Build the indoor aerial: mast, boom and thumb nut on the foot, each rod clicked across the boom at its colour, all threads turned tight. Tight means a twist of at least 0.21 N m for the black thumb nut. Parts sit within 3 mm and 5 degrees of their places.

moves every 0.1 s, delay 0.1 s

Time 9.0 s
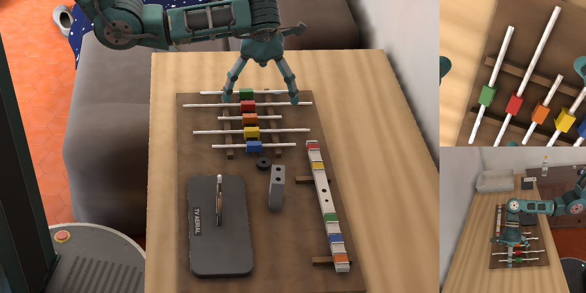C543 R530713529505600504490505401148t500416653i573542653m427542653e459658504

hold
R501498494498501500500t500506500i495497500m505497500
R503496485494503499500t500512500i490494500m510494500
R504493475489506499500t500511500i490494500m510494500
R505491467485508499500t500509500i491495500m509495500
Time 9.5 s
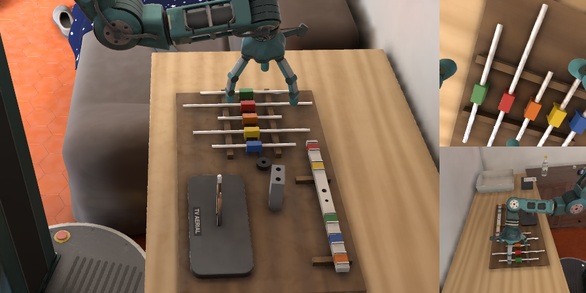C543 R531712525506600499488499401134t500425653i565538653m435538653e459658504

R505489463483509499500t500506500i491495500m509495500
R506488462483509498500t500505500i491495500m509495500
R505489463483509498500t500505500i491495500m509495500
R505490463483509499500t500507500i491495500m509495500
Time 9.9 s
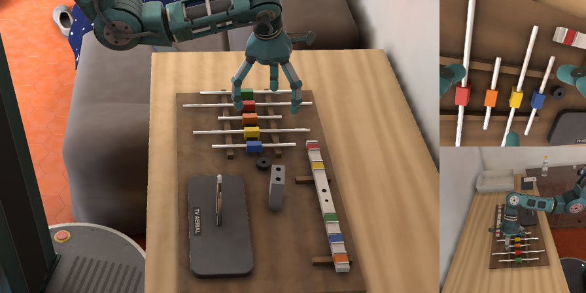C543 R533707509507597475475477406112t500433653i555532653m445532653e460658503

R504491463482508499500t500508500i491495500m509495500
R504492464482508499500t500508500i490494500m510494500
R504494464483509498500t500508500i490494500m510494500
R504496465483509498500t500508500i490494500m510494500
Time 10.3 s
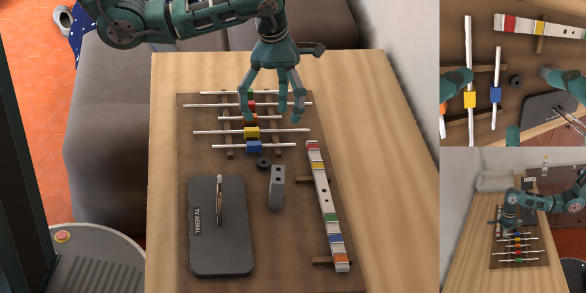C543 R535704493504587451463456418090t500442653i544525653m456525653e461657503

R503499466483508498500t500508500i490494500m510494500
R503502468482508498500t500508500i495497500m505497500
R502508469482508499500t500511500i495497500m505497500
R502514471483508499500t500512500
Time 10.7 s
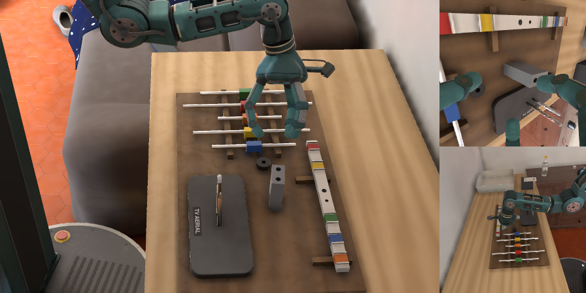C543 R536703478499573431452439436068t500452653i534520653m466520653e463656503

R502516476485506498500t500505499i492495498m508495498
R501513482489505498500t500515496i478487492m522487492
R500509489493503499500t500503499i498499499m502499499
Rt500501501i506504502m494504502
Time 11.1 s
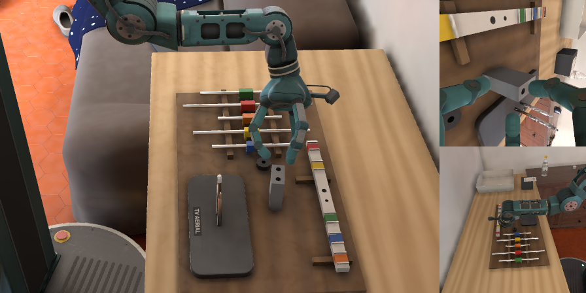C543 R537709468493558419446430454038t500466651i521512649m479512649e466655504

hold
Rt500498501
hold
R499504496
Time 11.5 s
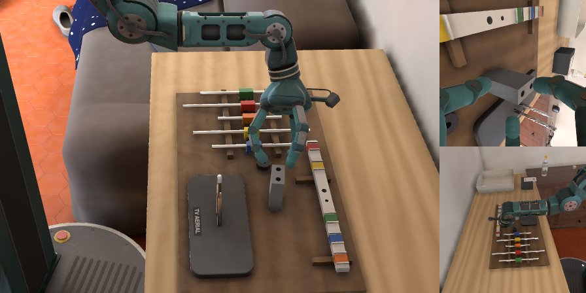C543 R537709468493557418446429455055t500464653i531518653m469518653e466654504

R498510488
R498513483
R498512483
R499510485
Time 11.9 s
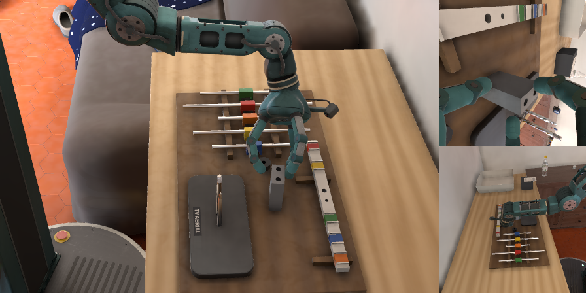C543 R536713463493557418446429455056t500463653i531518653m469518653e466654502

R499510486
R500507491
R500503496
R499500499
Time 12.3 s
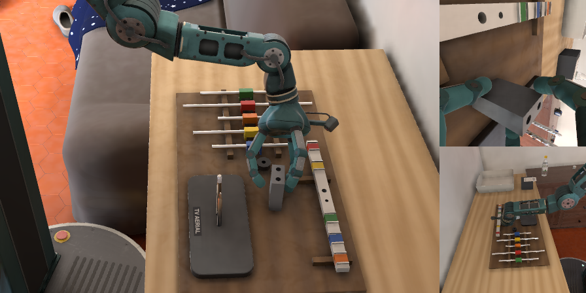C543 R536716458493557418446429455056t500463653i531518653m469518653e467654500

Rt500501500i499499500m501499500
Rt500505500i495497500m505497500
hold
Rt500505500i495497500m505497500
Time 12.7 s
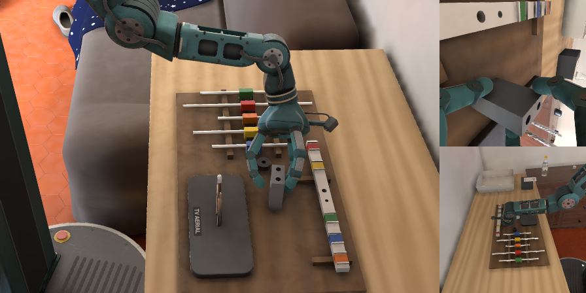C543 R536716458493557418446429455051t500466653i529517653m471517653e466654500

Rt500505500i495497500m505497500
Rt500505500i495497500m505497500
Rt500505500i495497500m505497500
Rt500505500i495497500m505497500
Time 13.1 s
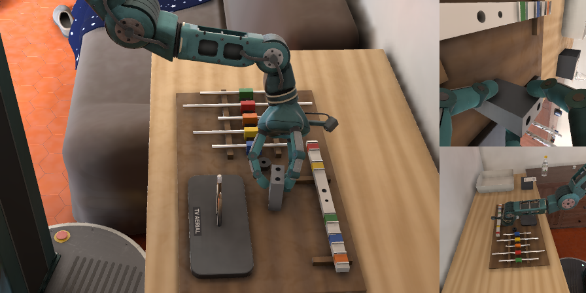C543 R536716458493557418446429455038t500472653i523513653m477513653e466654500

Rt500505500i495497500m502499500
Rt500506500i499500499m501500499
Rt500506500
Rt500506499
Rt500504498i493496498m508495497
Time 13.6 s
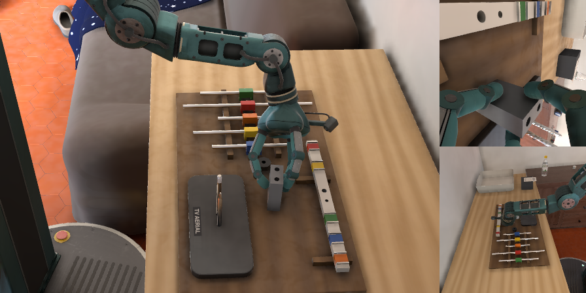C543 R536716458493557418446429455032t500478653i521512652m476514653e466654500

Rt500507496i487492495m515491494
Rt500512494i482489492m521488490
R500499500i485491492
R500497500i486493493
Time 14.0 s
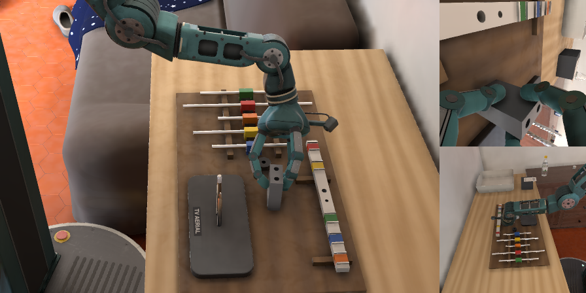C543 R536716458493557418446429455025t500482651i516509651m477513653e466654500

R500494500t500508496i487493494m519489491
R500492500i487494494
R500494500i487494494
R500497500i487495494
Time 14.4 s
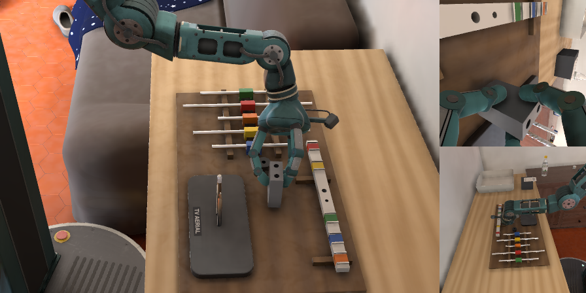C543 R536714458493557418446429455024t500483651i515509651m477513653e466655500

Ri487495494
Ri487495494
Ri487496494
R497491499t499507497i486496494
R493478496500499500500t499507497i486496494
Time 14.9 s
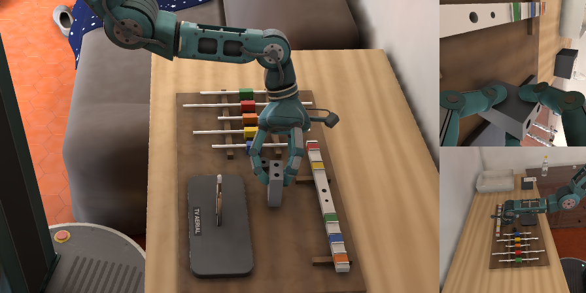C543 R536713458493557418446429455024t500483651i515509651m477513653e466655500

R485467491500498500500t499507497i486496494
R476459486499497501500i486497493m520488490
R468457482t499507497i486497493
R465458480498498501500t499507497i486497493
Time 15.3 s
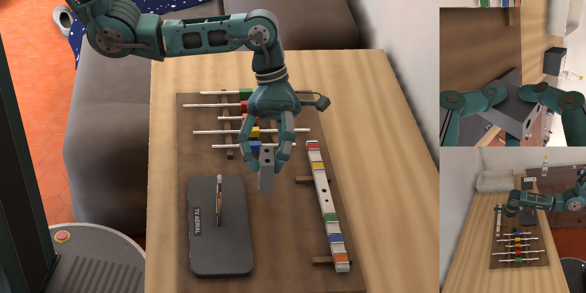C543 R529699454496557418448429453024t500483651i515509651m477513653e458659498

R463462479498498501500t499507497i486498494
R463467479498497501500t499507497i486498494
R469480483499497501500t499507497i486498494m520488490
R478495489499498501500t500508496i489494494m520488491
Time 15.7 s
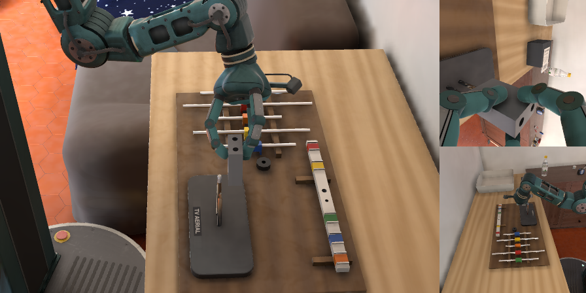C543 R514684445499556417450428452020t500484650i511506649m478513653e447663497

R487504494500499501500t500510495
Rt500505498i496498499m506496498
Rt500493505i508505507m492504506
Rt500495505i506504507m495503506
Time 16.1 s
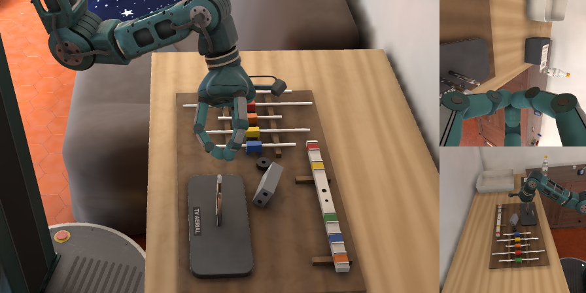C543 R509685443500556417452428451000t500490648i505503646m492504647e441665496

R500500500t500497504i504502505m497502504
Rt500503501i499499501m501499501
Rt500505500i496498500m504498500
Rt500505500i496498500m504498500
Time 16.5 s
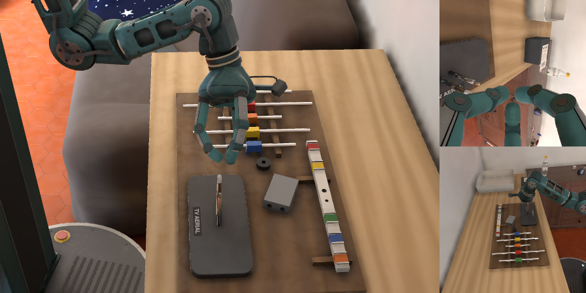C543 R509685443500556417452427451008t500487652i510506652m488507652e441665496

Rt500505500i496498500m504498500
Rt500505500i496498500m504498500
R501500500499499500500t500495500i505503500m497502500
R502499499498495501500t500489500i510506500m491505500
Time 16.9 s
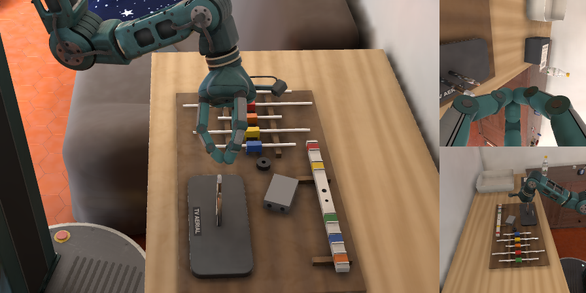C543 R510685443500556417452427451001t500492653i507504653m492505653e441665496

R503498499496490503500t500484499i514508499m487508499
R504497498494486504500t500482500i516509500m484509500
R504497497493483505500t500482500i517510500m484510500
R505498497492482505500t500482500i517510500m483510501
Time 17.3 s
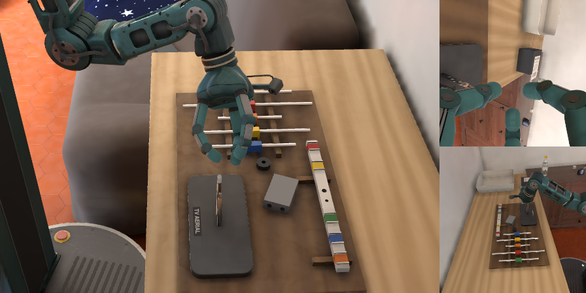C543 R511684442511550414462422450035t500473653i522513652m478513652e439665497

R505498497492482505500t500484500i515509500m485509500
R505498497492483505500
R505497497493483505500i505503500m495503500
R505497497493483505500
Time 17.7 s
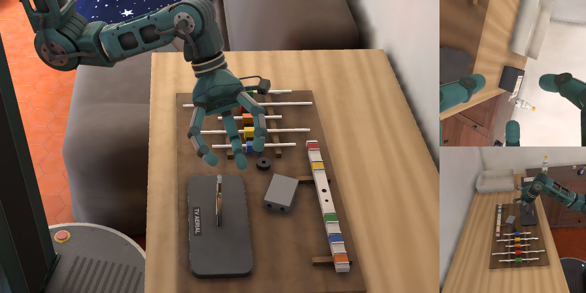C543 R514682441530542414481414452072t500455653i538522653m462522652e434666498

R506497497492482505500
R505498497492482505500
R505499498492483505500
R505498498492483505500
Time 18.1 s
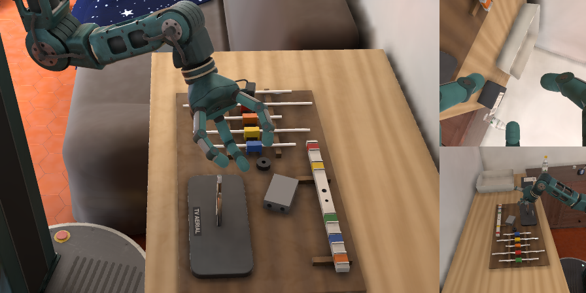C543 R517681440548536420499409459074t500455653i539522653m461523653e430667498

R506498498492482505500
R505498497492482505500
R506499498491483505500
R506499498491483505500
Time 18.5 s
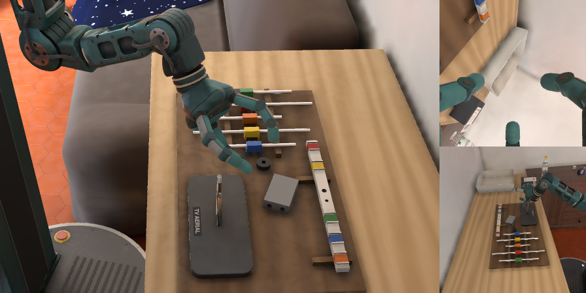C543 R519680439565531430515405472074t500455653i539522653m461523653e427667499

R505500498492483505500
R505500498492483505500
R505501499491482505500
R506501499491482505500
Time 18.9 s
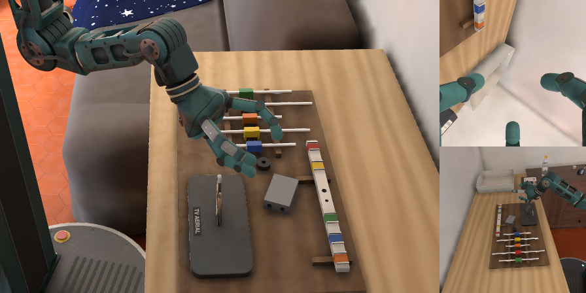C543 R522680439578528444526404489074t500455653i539522653m461523653e426667498

R505502499492483505500
R505502499492483505500
R505503499491483505500
R505503499491483505500
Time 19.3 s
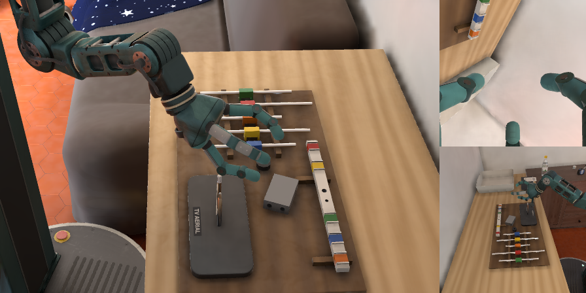C543 R525681439588528462533406508074t500455653i539522653m461523653e427667497

R505504499491483505500
R505505499491482504500
R505505499491482504500
R505505500492483504500
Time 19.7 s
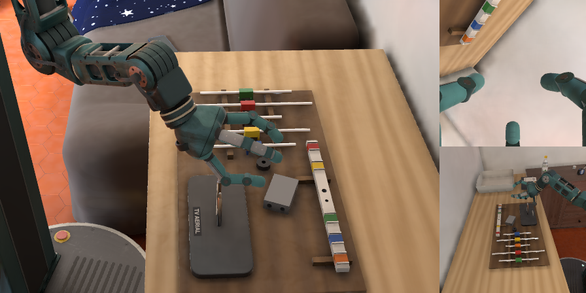C543 R527683439594530481534411529074t500455653i539522653m461523653e429667495

R505506500492483505500
R505507500491483505500
R505507500491483504500
R504507501491483504500
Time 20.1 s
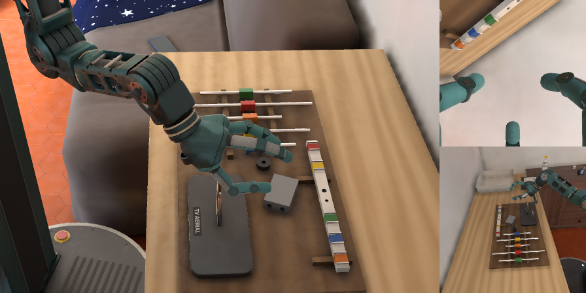C543 R529686439594535501530418548074t500455653i539522653m461523653e432666491

R504507501491483504500
R504508501491482504500
R505508501491482504500
R505509501491483504500
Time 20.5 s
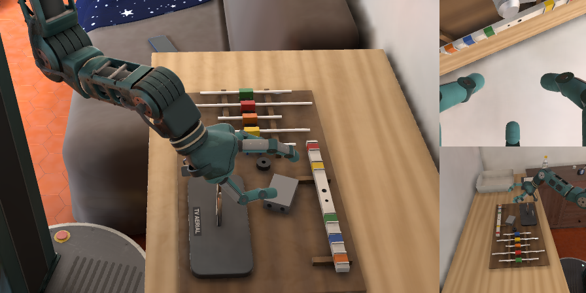C543 R531689440589541519520426565074t500455653i539522653m461523653e436665487

R504509501492483504500
R504509502492483503500
R504510503491482503500
R505511503491482503500
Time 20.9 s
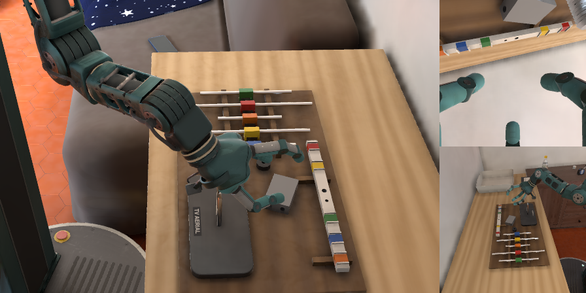C543 R532693442580548535506436576074t500455653i539522653m461523653e440663482

R505511503491483503500
R505512504491483503500
R504512505491482503500
R504511505491482503500
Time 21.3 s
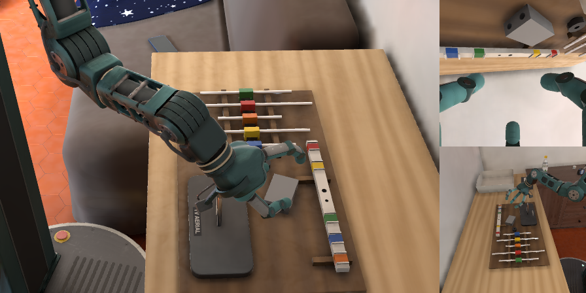C543 R534698443567557547488446583074t500455653i539522653m461523653e445660478

R503512505491482503500
R503512505492483503500
R502511505492483502500
R500511505491482502500
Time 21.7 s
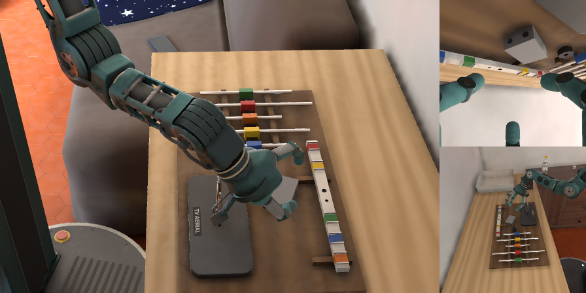C543 R535703446552566555468455584074t500455653i539522653m461523653e450657474

R500511504491482502500
R500511505492482502500
R500510505492482502500
R500508504492483502500
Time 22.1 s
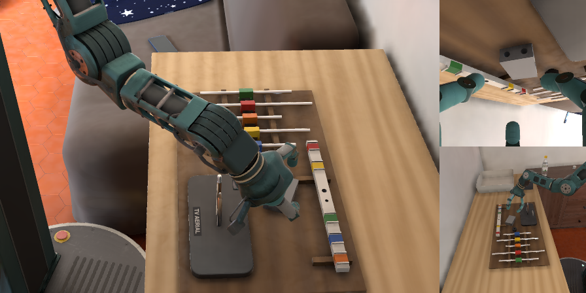C543 R534708448535574558448464577074t500455653i539522653m461523653e455655472

R500507503492484502500
R500505503493487502500
R500503502495491501500
hold
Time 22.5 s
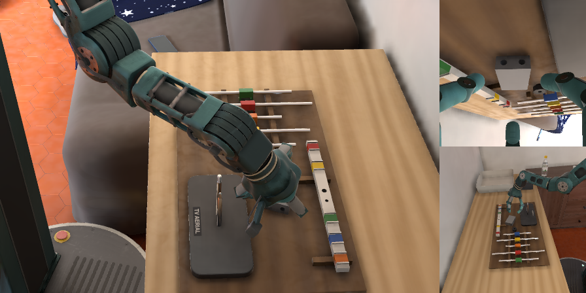C543 R534711449521581556433470568074t500455653i539522653m461523653e459652470

hold
R503507505501500500500
R505514511
R505517513501499500500
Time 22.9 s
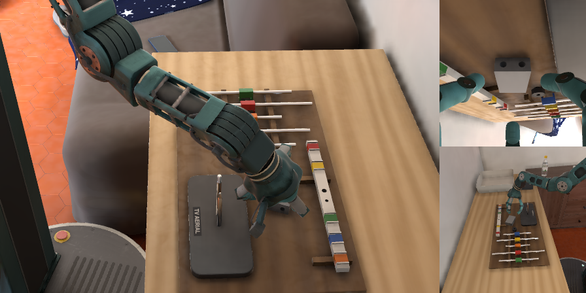C543 R534713451519581556432470567074t500455653i539522653m461523653e460652470

R504516511
R504514509
R503512509
R502507505
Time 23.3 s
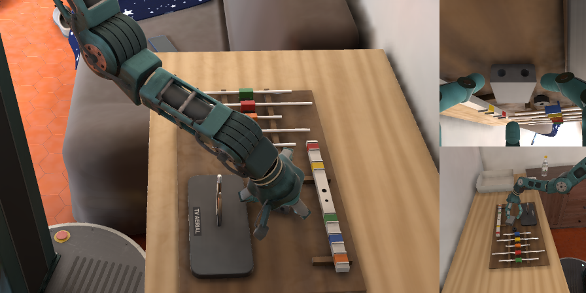C543 R536720455519580556431470566074t500455653i539522653m461523653e461651472

R500503502
hold
Rt500503500i498499500m502499500
Rt500505500i496497500m504497500
Rt500505500
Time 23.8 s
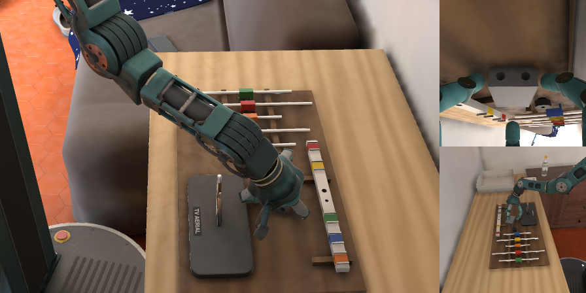C543 R536721456519580556431470566072t500456653i538522653m462522653e462651472

Rt500506500i496497500m504497500
Rt500506500i495497500m505497500
Rt500506500
Rt500506500i495497500m505497500
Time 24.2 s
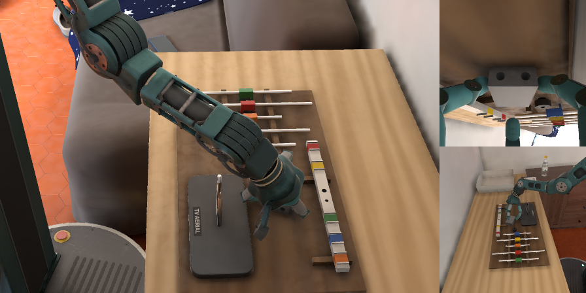C543 R536721456519580556431470566059t500463653i533519653m467519653e462651472

Rt500500499i499500500m505497500
hold
Rm505497500
Rm505497500
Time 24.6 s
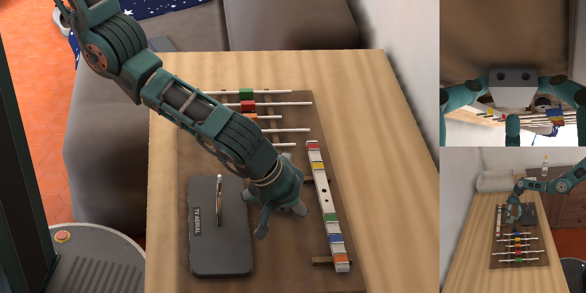C543 R536721456519580556431470566055t500463652i533519653m472516653e462651472

hold
Rt500500501m505497500
Rm505497500
hold
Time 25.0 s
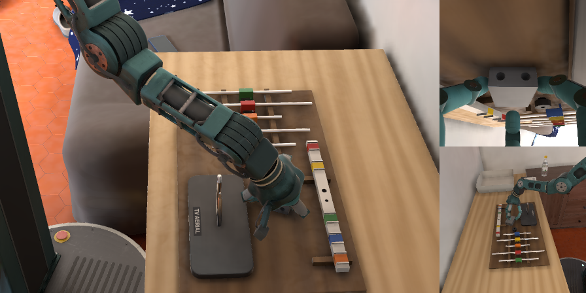C543 R536721456519580556431470566051t500462653i533519653m478513653e462651472

Rm505497500
Rm505497500
Rm505497500
Rm505497500
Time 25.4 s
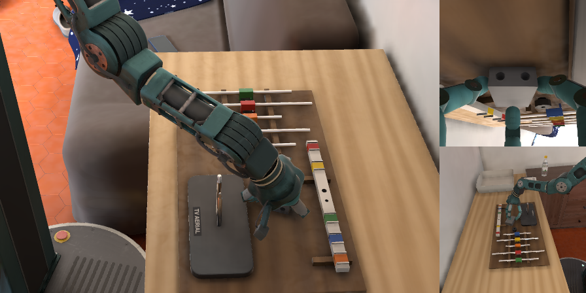C543 R536721456519580556431470566047t500462653i533519653m483510653e462651472

Rm505497500
Rt500500499m505497499
Rm505497499
Rm505497500
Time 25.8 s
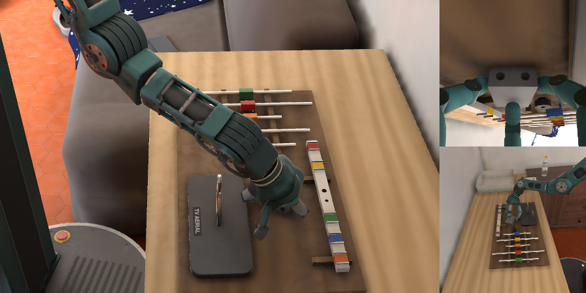C543 R536721456519580556431470566042t500462653i533519653m489506652e462651472

hold
Rm504498500
Rt500501500i498499499m502499499
Rt500506498i491495497m507496495
Rt500506499
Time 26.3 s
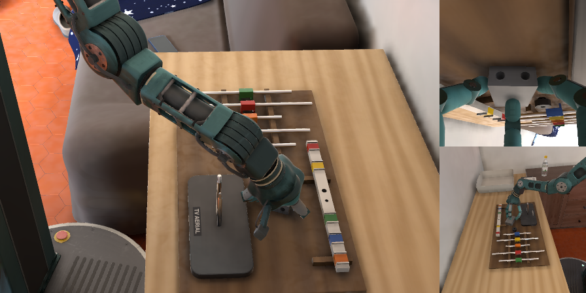C543 R536721456519580556431470566040t500462652i532519653m492504653e462651472

Rt500506499
Rm504498498
R500500500
R500498500t500507498i491495498m505497498
R500496500t500508498i490494497
R500494500t500509498i489493497m506496497
